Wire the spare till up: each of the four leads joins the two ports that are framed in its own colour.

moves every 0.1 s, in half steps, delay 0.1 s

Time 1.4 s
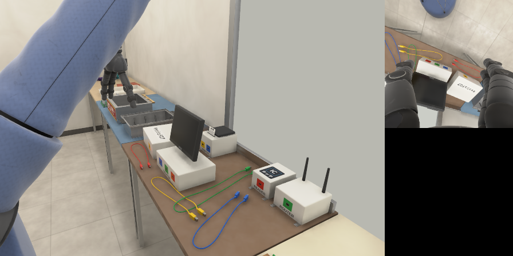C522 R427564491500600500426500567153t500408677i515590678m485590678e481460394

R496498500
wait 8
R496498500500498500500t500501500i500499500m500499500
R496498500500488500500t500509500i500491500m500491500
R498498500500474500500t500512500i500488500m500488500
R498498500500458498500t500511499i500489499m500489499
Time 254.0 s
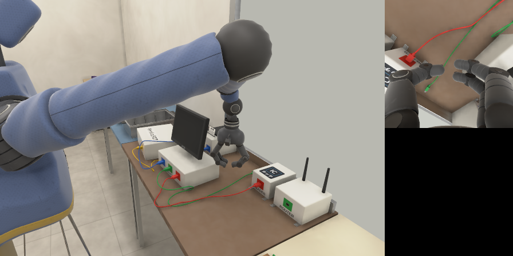C522 R541635484500600499408500539018t500479659i515519660m485519660e523509385

R579534590495532486500e503536624
R575540592493534484500e497544636
R571544588493534486500e493552638
R562546569495526488500
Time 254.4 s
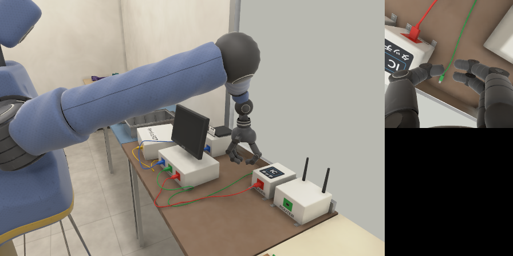C522 R560643502506600494419509558018t500479659i515519660m485519660e524516410

R554544547497518490500
R539542522
R526534509500504496500
R512520503
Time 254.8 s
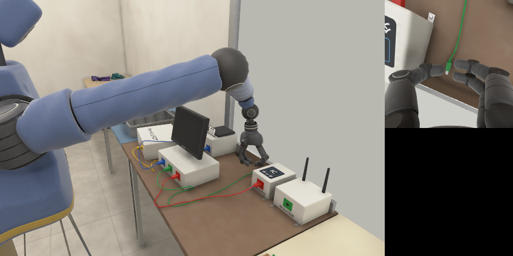C522 R573653512510599489428515568018t500479659i515519660m485519660e523526427

hold
hold
hold
hold
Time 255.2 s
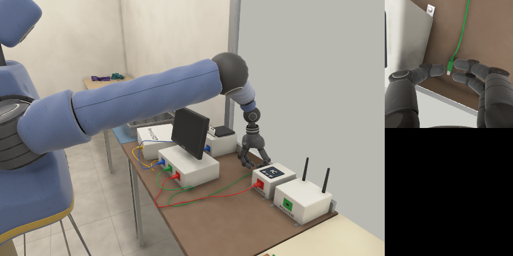C522 R575656512511599489429515568018t500479659i515519660m485519660e523528429

hold
R492510500502498496500
R486524497506498494500
R486526497510500497500
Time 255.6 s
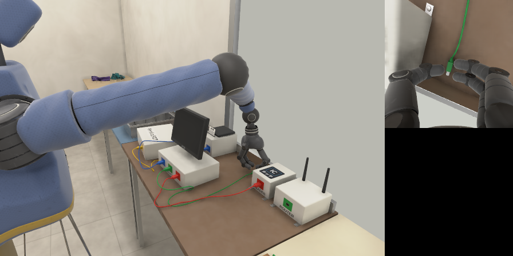C522 R574657512513599490428516568018t500479659i515519660m485519660e523528428

R492516500512502499500
R492506506512506501500
R491498510514508505500
R491494510516506505500
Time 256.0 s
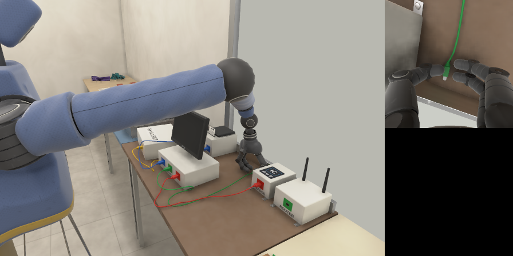C522 R572661513513599498430510571018t500479659i515519660m485519660e526531421

R494492506516504503500t500501500
R494492506512504501500t500503499i500498499m500498499
R494492504510504501500t500504500i500497500m500497500
R494494508t500501500i500499500m500499500e502506494
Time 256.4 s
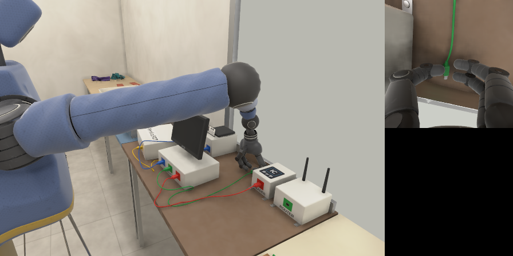C522 R571660514511599507433502574015t500481658i515519660m485519660e528533413

R494496508t500502499i500498499m500498499e500504506
R491496510t500499500i500500501m500499500e499506512
R492498508t500501500i500499500m500499500e499508510
R492500508t500502499i500497499m500497499e499508510
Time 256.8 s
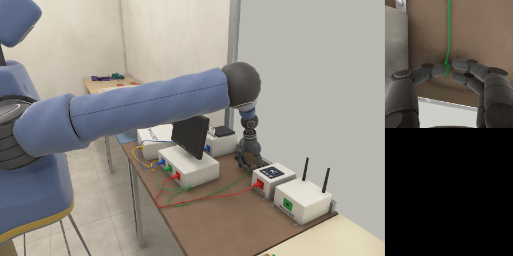C522 R570660516511599509433501574012t500482658i515517660m485517660e528532412

R492502506t500499500i500499500m500500501
R494498504498500504500t500501500i500498500m500499500
R498494502496500506500t500502500i500498500m500499500
R500492500494500508500t500502500i500499500
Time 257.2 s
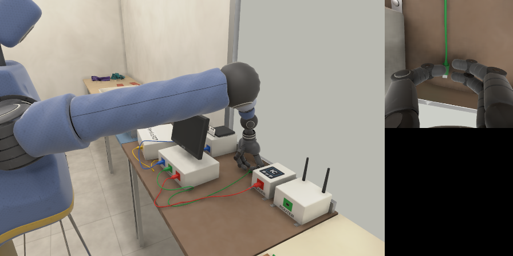C522 R570660517509599508433500574010t500483658i515515660m485516660e528533413

R500494498494498506500t500499500i500501500m500501500
R500496496496498504500t500497501i500502501
hold
R498496500
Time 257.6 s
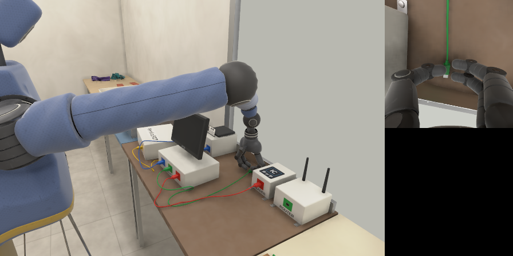C522 R570660516505600505433500574010t500483658i515515660m485516660e527533417

Ri500501500
hold
hold
R498498500500500498500t500498500i500503500m500503500
R498498500502498498500
